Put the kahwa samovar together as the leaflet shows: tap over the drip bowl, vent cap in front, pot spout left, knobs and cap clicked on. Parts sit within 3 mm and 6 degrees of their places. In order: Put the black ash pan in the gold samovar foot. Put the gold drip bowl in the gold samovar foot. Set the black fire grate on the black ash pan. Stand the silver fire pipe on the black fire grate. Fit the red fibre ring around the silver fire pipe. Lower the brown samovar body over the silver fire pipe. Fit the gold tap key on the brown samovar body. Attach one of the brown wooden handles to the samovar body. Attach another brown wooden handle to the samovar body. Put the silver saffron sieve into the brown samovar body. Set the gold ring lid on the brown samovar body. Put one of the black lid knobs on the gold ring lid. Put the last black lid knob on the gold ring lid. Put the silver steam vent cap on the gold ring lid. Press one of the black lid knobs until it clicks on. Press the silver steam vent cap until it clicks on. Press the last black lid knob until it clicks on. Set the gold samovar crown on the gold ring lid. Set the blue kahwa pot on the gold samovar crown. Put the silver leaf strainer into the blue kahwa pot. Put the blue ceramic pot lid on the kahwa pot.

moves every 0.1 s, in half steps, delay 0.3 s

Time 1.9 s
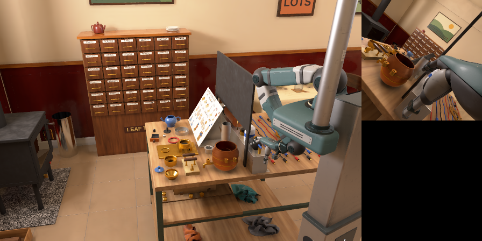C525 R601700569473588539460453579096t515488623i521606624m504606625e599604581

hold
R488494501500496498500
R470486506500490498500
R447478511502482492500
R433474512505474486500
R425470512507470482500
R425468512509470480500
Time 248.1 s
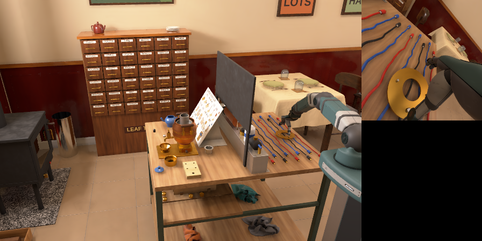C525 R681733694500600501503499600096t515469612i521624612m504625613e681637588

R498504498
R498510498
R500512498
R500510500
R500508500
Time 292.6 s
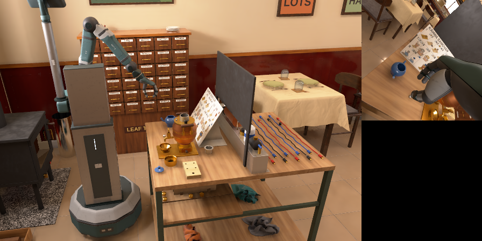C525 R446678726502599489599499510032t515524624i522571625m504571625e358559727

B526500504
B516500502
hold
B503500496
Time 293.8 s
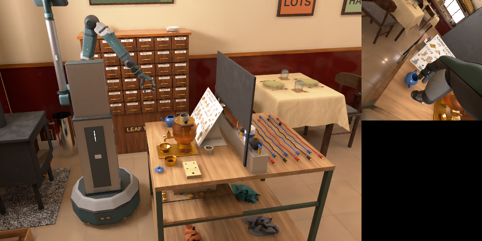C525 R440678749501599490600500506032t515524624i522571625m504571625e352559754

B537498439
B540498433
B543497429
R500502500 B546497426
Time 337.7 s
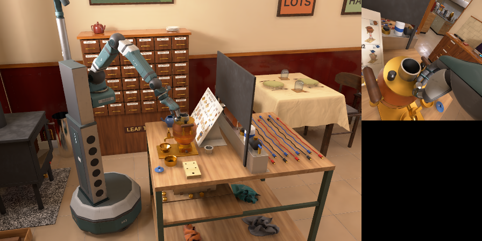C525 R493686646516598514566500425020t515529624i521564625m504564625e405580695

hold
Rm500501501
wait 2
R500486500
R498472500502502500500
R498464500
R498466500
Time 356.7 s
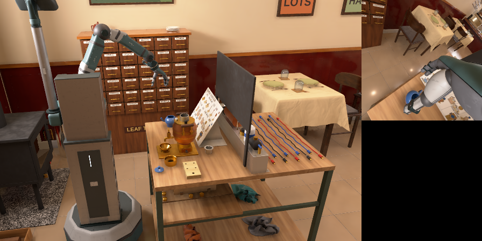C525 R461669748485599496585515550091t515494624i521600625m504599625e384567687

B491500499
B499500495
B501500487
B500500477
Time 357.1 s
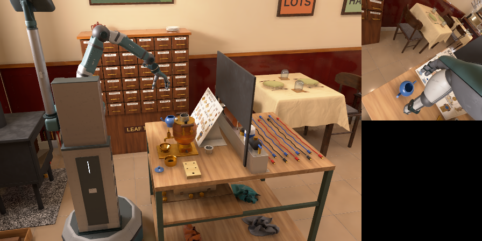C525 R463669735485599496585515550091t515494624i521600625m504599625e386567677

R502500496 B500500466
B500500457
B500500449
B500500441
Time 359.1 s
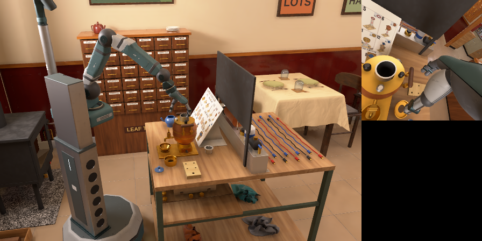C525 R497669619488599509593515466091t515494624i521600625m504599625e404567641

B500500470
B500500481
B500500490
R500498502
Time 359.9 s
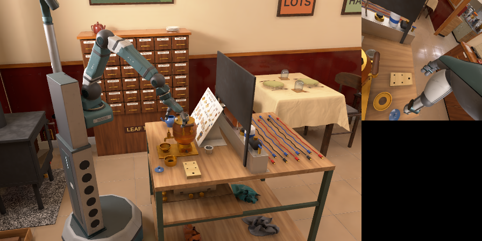C525 R492669598489599511586515452091t515494624i521600625m504599625e403567635

R491546512498498498500
R485572519496496496500
R483588523496494496500
R481598527494492494500
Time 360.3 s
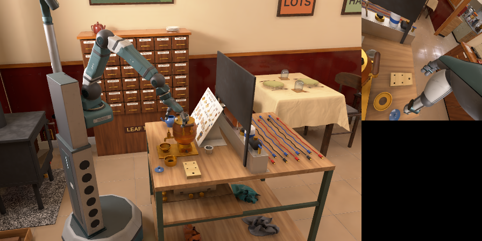C525 R492670599489599511587515452091t515494624i521600625m504599625e403567635

R483604527492490492500
R483606527492490492500
R485606525492490492500
R487604523494492492500
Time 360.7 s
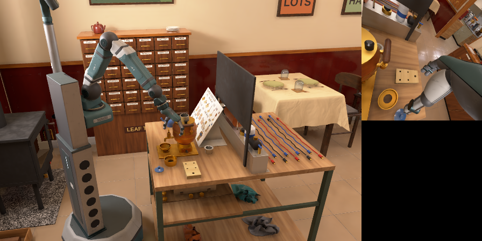C525 R489687603492599508589511456091t515494624i521599625m504599625e409570634

R489598519494494494500
R491586516496496496500
R495570510498496496500
R498552506498498498500
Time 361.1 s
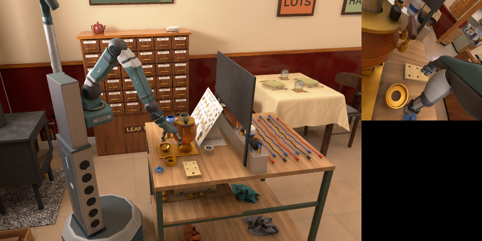C525 R486709608498600502592503461091t515494624i521599625m504599625e420578630

R500538502
R500520500
hold
hold
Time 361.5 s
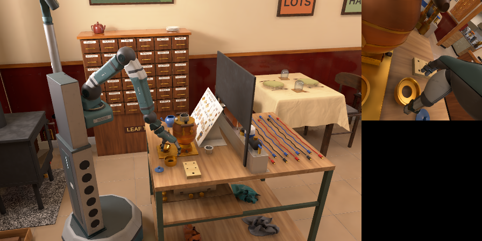C525 R485724610500600500593500464091t515494624i521599625m504599625e430588627

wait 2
R500502500
R500506500
R500510500
R500512500
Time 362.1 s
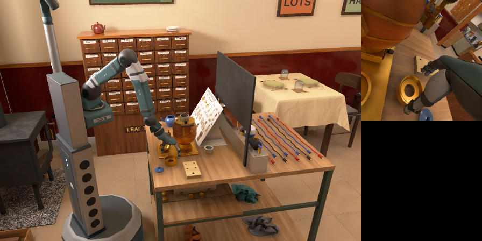C525 R485727610500600500593500464091t515494624i521599625m504599625e431590627

R500512500
R500512498
R500512498
R500512500
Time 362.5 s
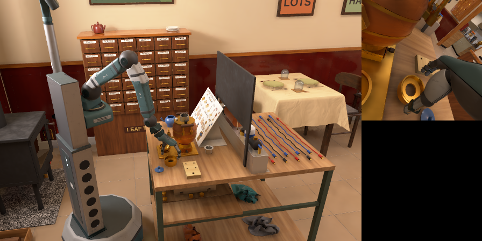C525 R485729610500600500593500464091t515494624i521599625m504599625e433592626

R500512500
R500510500
R500510500
R498512500
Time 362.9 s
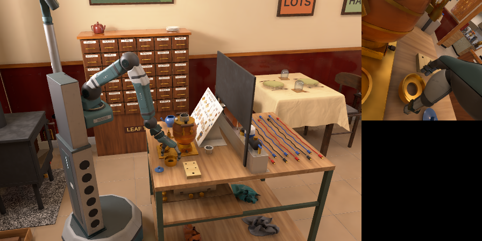C525 R485731610500600500593500464091t515494624i521599625m504599625e434594626

R498512500
R500512500
R502512500
R500512500
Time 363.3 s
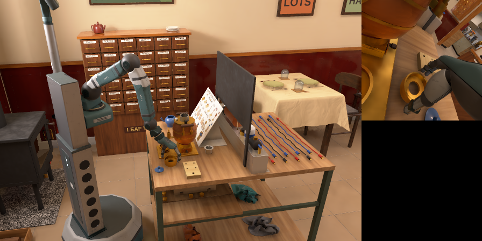C525 R485734610500600500593500464091t515494624i521599625m504599625e435596625

R500508500
hold
hold
hold
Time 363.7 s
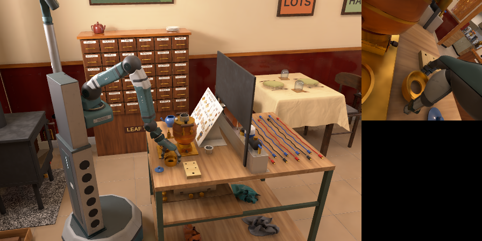C525 R485736610500600500593500464091t515494624i521599625m504599625e436598625

Rt500506500i500489500m500490500
hold
Rt500505500i500496500m500495500
Rt500505500m500497500
Ri500498500m500499500
Rt500511501i500491500m500496500
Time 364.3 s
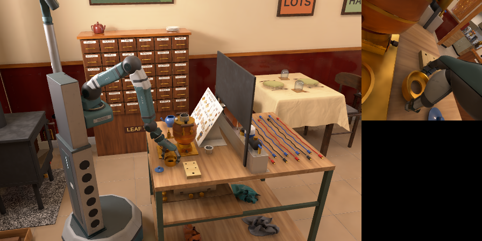C525 R485736610500600500593500464076t515500624i521590625m504591625e436598625

Rt500518500i500486500m500494499
Rt500520500i500487500m500493499
Rt501521499i499486499m500492499
hold
R500496500
R500488500
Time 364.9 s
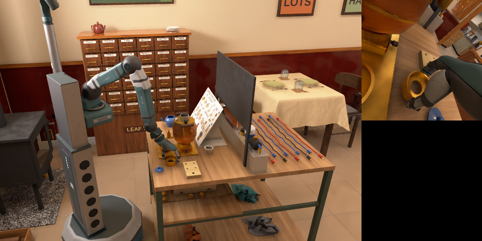C525 R485736610500600500593500464071t515504625i521589626m504589625e436598625

R500476500
R500468500
R500464500
R498468500
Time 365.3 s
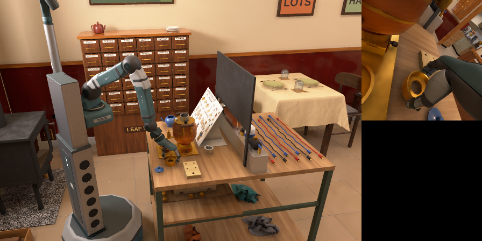C525 R485735610500600500593500464070t515504625i521588625m504589625e435596625

R500478500
R500490500
hold
hold
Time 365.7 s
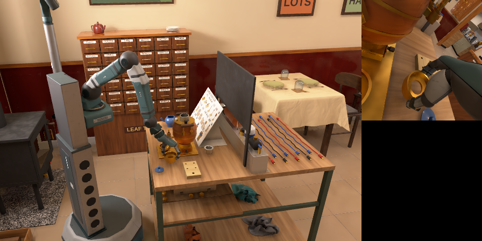C525 R485729610500600500593500464070t515504625i521588625m504589625e432592626

R493480510
R489458519502498500500
R484436529500496500500
R482422535500494500500
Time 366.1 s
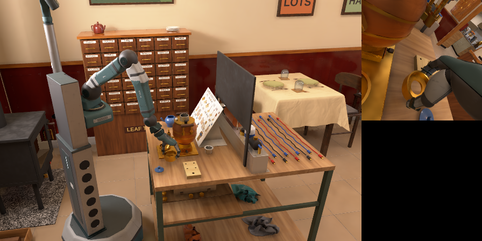C525 R485728610500600500593500464070t515504625i521588625m504589625e432591626

R482412539500492500500
R482406543500492500500
R484404545500490500500
R487404547500490500500
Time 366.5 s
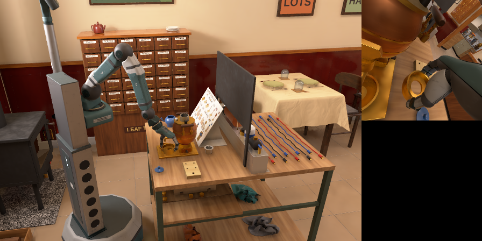C525 R482716615500600500594500466070t515504625i521588625m504589625e424581631

R496406546500488502500
R503406548500488502500
R515408549500488500500
R529412552500486500500
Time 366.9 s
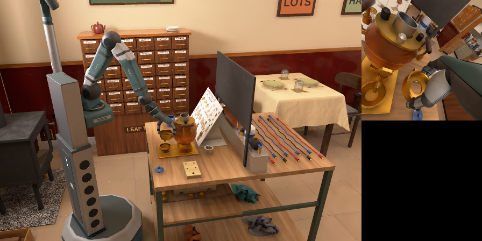C525 R478697624501600500596499473070t515504625i521588625m504589625e407568640

R549424555500484502500
R565440556500484502500
R575460552502486502500
R578476546502488502500
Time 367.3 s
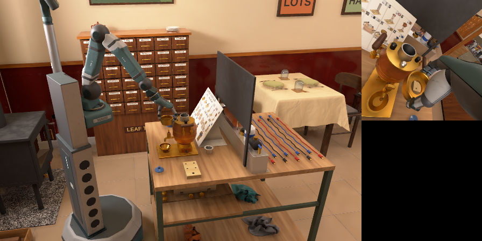C525 R481678633500600499598500482070t515504625i521588625m504589625e393561647

R572490540500490500500
R560500531500492500500
R543508522
R527512515
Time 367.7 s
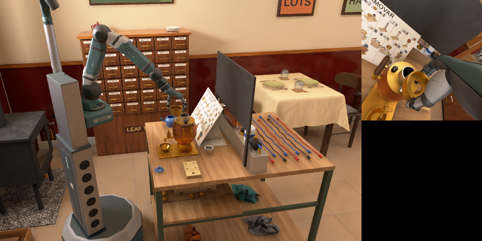C525 R495668643498600500600502492070t515504625i521588625m504589625e397563649

R512508507500500498500
R504502502
hold
hold
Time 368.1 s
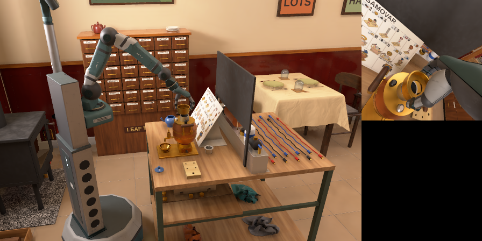C525 R506670648498600500600502496070t515504625i521588625m504589625e406566649

R500502500
R500506500
R500508500500498500500
R500510500
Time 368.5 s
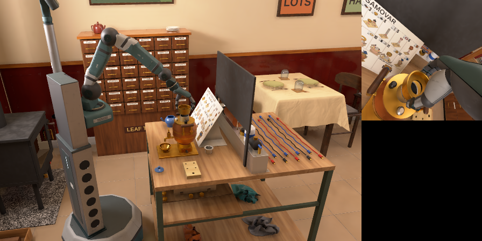C525 R506670648498600500600502496070t515504625i521588625m504589625e406566649

R500510500
R500510500
R500510500500500500500
R500510500
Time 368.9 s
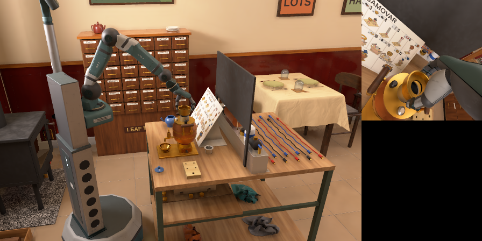C525 R506672648498600499600502496070t515504625i521588625m504589625e407567649

R500510498
R500510498
R500510500
R500508500
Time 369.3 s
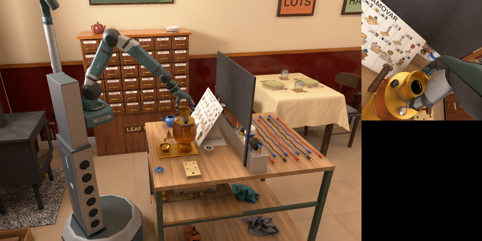C525 R506674648498600499600502496070t515504625i521588625m504589625e408567649

R500508500
R500508500
R498508500
hold
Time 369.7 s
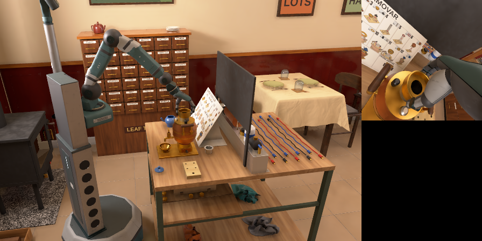C525 R506676648498600499600502496070t515504625i521588625m504589625e409568649

Rt500510500i500493500m501496500
R500500500t500501500i500500501m500500501
Rt500498500i500502500m500502500
Rt500496500i500504500m500504500
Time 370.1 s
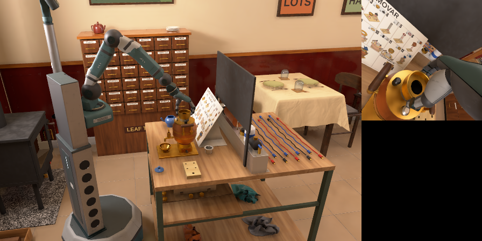C525 R506678648499600499600501496070t515504625i521588625m504589625e410568649

Rt500493500i500509499m500508499
Ri500508500m500507500
Rt500498500i500504500m500504500
hold
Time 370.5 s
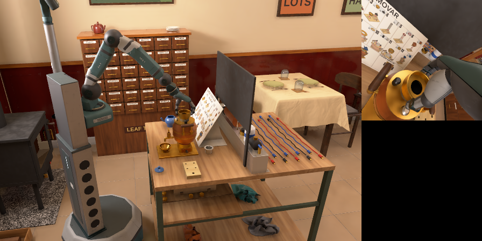C525 R506678648499600499600501496076t515501624i521591625m504591625e410568649

Ri500499500
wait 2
R500478500
R500458500502502500500t500494499i500505500m500506500
R498450504504504502500t500492499i500507500m500508500
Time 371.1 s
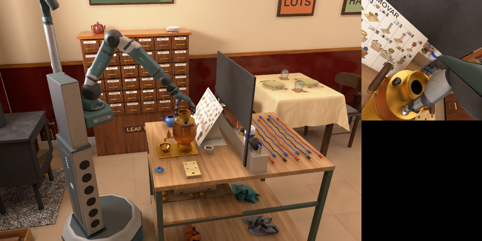C525 R506678648498600499600502496086t515496624i521598625m504597625e410568649

R499456510508508504500i500506499
R501470522514514509500
R500482532519522513500
R500488542521526517500
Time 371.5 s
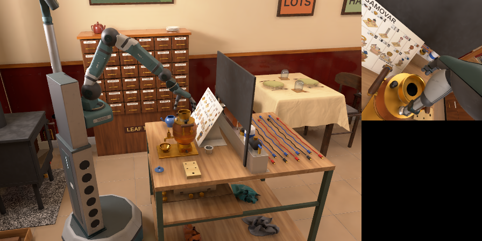C525 R505670649498600501600502494096t515490624i521604625m504604625e406566649

R500492546521526517500
R499496548519528517500
R497498548519528517500
R496500546517528519500
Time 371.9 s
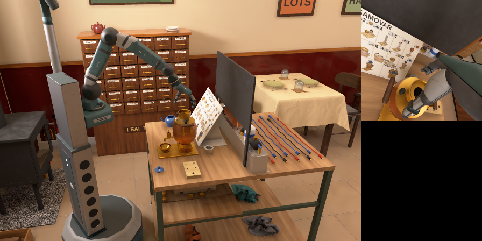C525 R505666657488598517596516478096t515489623i521602625m504605625e406566651

R494504546515530519500
R494506544513530519500
R492506542513530519500
R492508540511532519500
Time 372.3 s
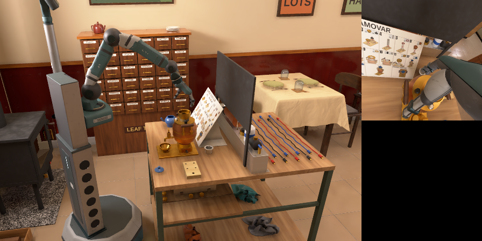C525 R504666666482593530588529463096t515489623i521602625m504605625e408567653

R492510540509532519500
R490512538507532518500
R490514536507532518500
R488514535505532518500
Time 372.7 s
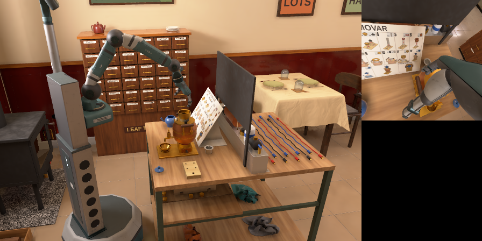C525 R502667676478587544571546446096t515489623i521602625m504605625e412570656

R488516535503532518500
R488516535501532518500
R486518535501534518500
R486518535499534518500
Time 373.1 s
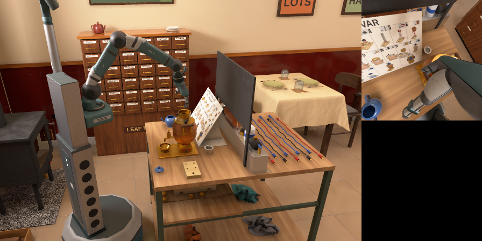C525 R500670683478583552553555435096t515489623i521602625m504605625e415572659

R486520535497534518500
R486520535495532518500
R486522535493532518500
R486522535491532516500
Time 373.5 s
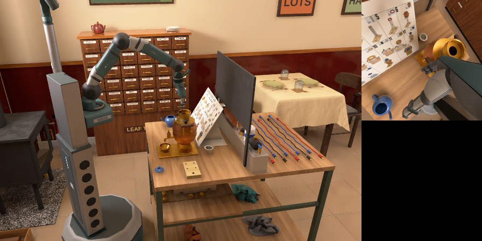C525 R497674691481580557525560424096t515489623i521602625m504605625e419575663

R486524535491532516500
R486524537489532515500
R486526539487532515500
R484528539485532515500
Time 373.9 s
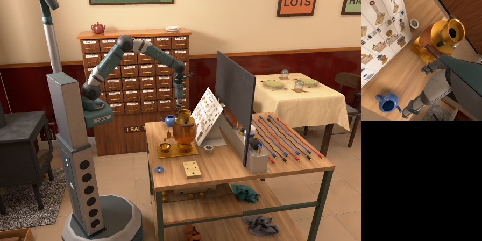C525 R495678698485581557502558419096t515489623i521602625m504605625e422579667

R484528539483530515500
R484530541481530513500
R486532543479528513500
R484534545479528511500
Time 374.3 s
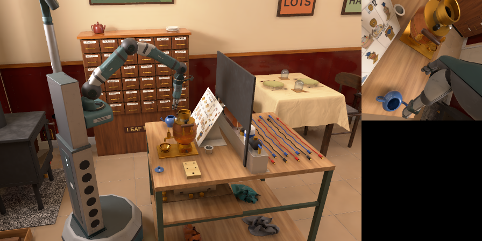C525 R492684706488585552477549416096t515489623i521602625m504605625e426584673

R484534545478528509500
R483536547476526509500
R483540549474526509500
R483546553472524507500
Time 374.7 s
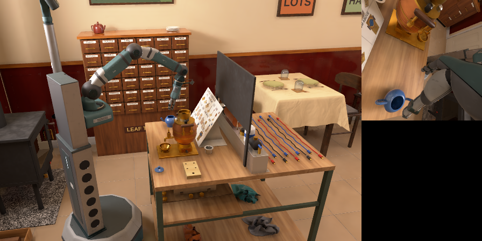C525 R489691715490591541456533417096t515489623i521602625m504605625e431593682

R481548553472524505500
R481552551472522503500
R483556549474518501500
R486556539480512501500
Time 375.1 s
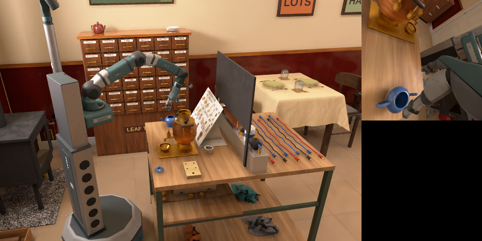C525 R484701727491597522438512423096t515489623i521602625m504605625e435611694

R490554530488506499500
R495546516494502500500
R498536508
R500522502
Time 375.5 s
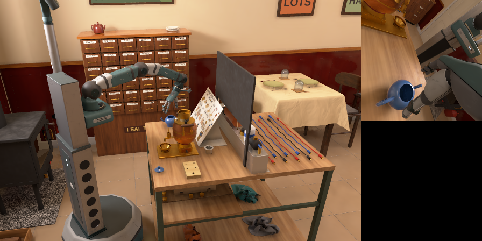C525 R481711734492599508431501428096t515489623i521602625m504605625e436626701

hold
hold
hold
hold
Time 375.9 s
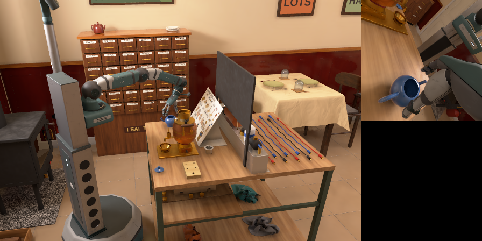C525 R481717736492599507430499428096t515489623i521602625m504605625e436636704

hold
R500504500
R500510500
R500512498
R500512498
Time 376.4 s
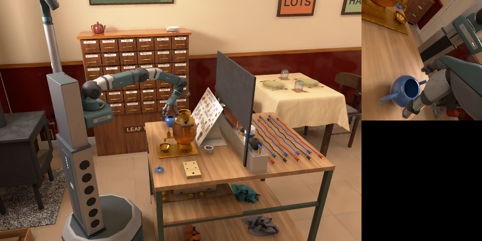C525 R481717736492599507430500428096t515489623i521602625m504605625e436636703

R500512498
R500512500
R500512500
R500512500
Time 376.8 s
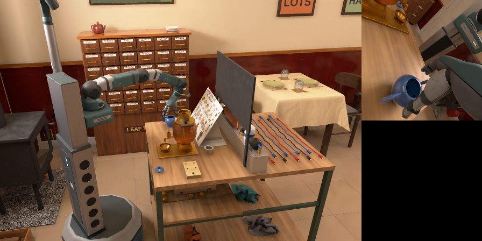C525 R481720736492599507430500428096t515489623i521602625m504605625e436638703

R500512500
R500510500
R500512500
R500512500
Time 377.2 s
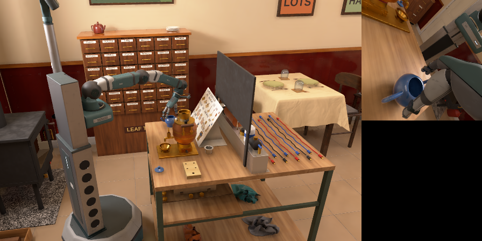C525 R481722736492599507430500428096t515489623i521602625m504605625e436639704

R500512500
R500510500
R500512500
R500512500
